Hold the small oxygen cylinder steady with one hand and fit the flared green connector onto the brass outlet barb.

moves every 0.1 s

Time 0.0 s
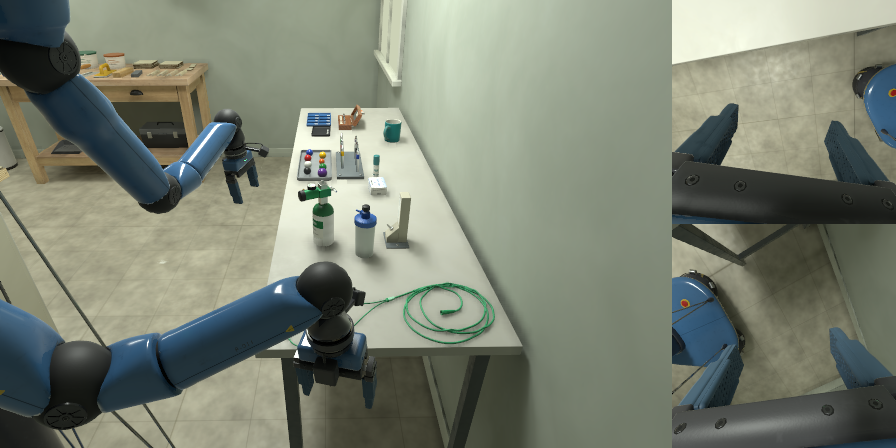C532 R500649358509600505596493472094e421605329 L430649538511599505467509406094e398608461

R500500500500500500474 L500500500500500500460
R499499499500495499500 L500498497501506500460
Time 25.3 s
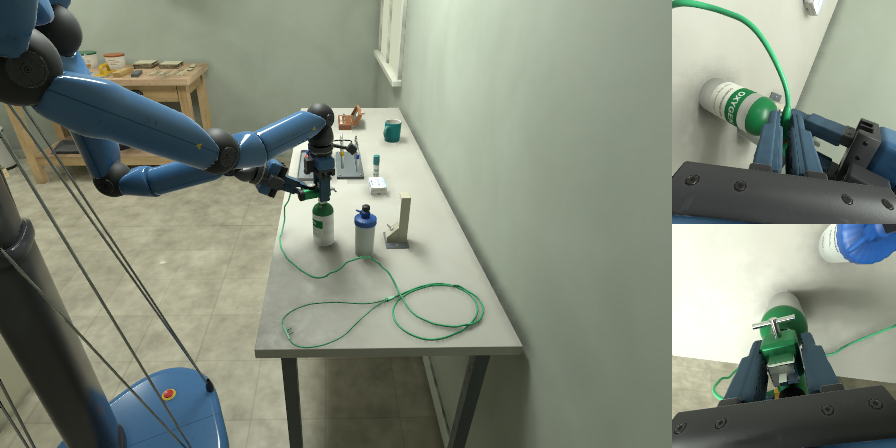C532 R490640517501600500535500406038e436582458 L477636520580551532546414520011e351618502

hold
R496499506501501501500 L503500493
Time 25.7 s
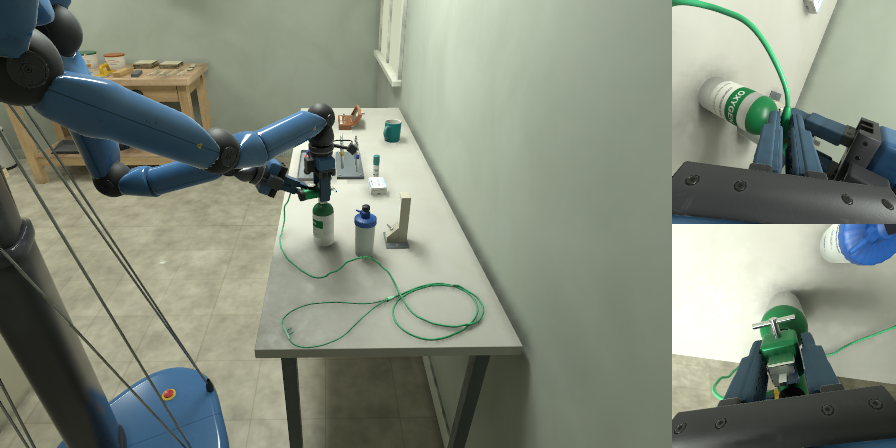C532 R490640517500600500536500407037e436582458 L477636520581551531546414520011e351618502

R499499500501497500500 L500500501
R500499499500498500500 L499500502
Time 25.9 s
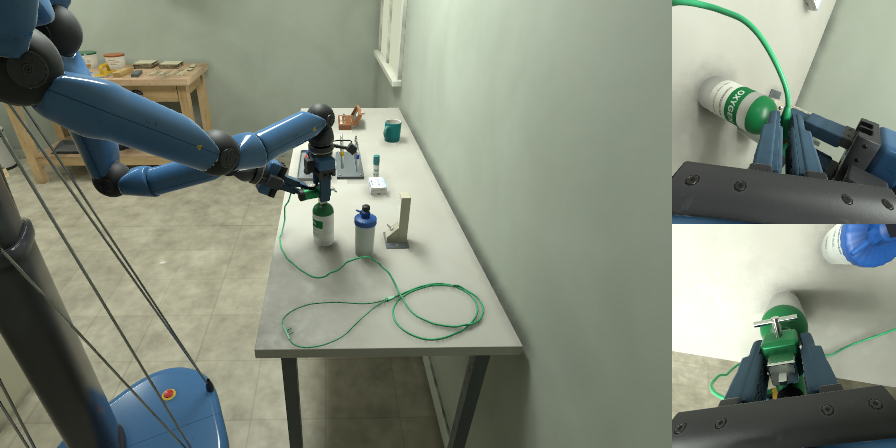C532 R490640516500600501539501408037e436582457 L477636520581550529546413520011e350619502

R500499497500498500500 L498500504
hold
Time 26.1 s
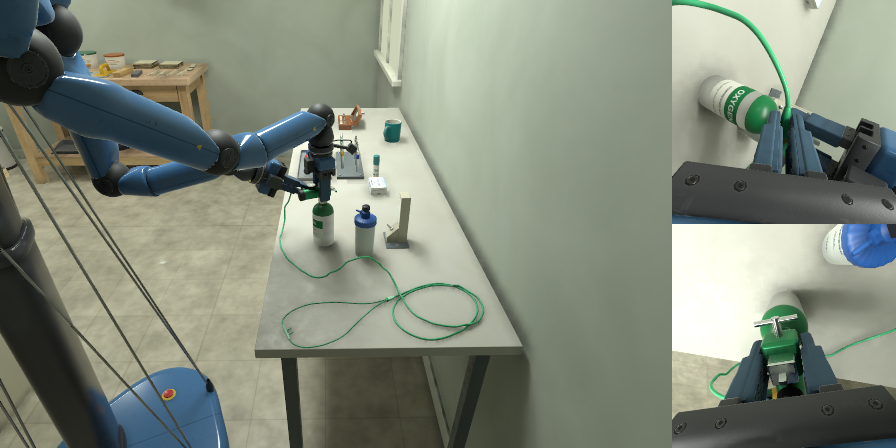C532 R490640516500600501539500408037e435582457 L477636520582550528546413520011e350619502

R501499497500498500500
hold
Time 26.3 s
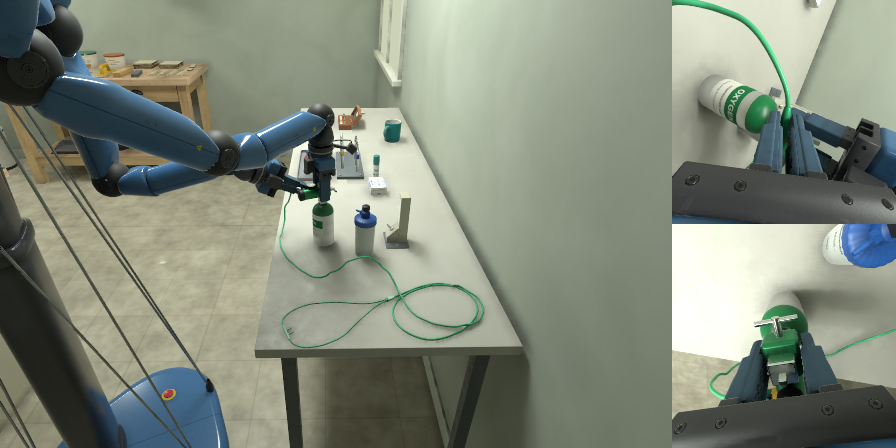C532 R490640517500600501539501408037e435582457 L477636520582550528546413520011e350619502

hold
R500499497 L499500502
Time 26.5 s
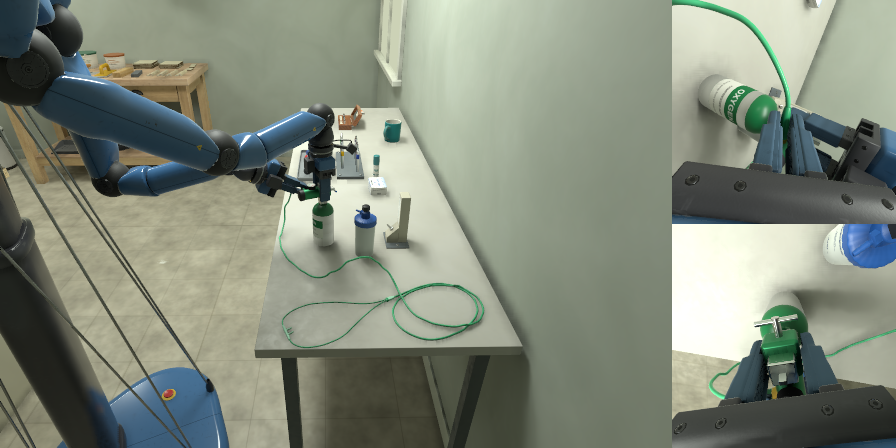C532 R490640517500600501540501408037e435582457 L477636520582550528546413520011e350619502

R500499498500499500526 L500500501501499500527
L500500501
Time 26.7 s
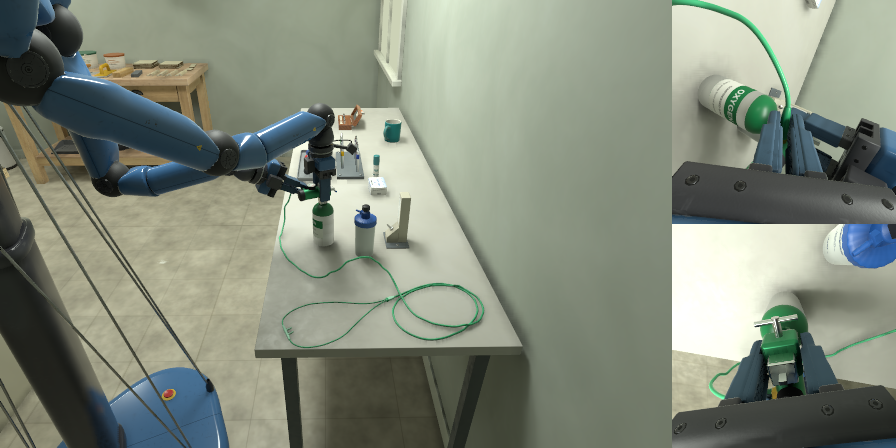C532 R490640516500600501540501408037e435583457 L477636520582550529546413519011e350619502

hold
hold
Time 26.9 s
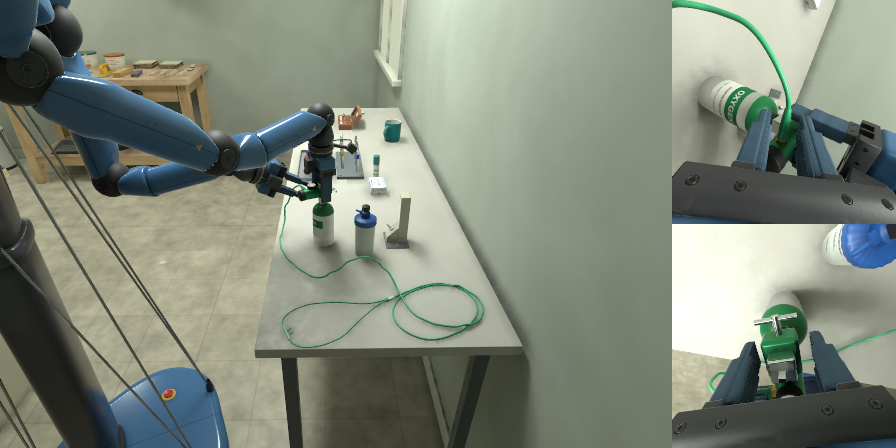C532 R490640516500600501540501408062e435583457 L477636521582550529546413519037e350619502

hold
R500500500
R500499500 L499499499
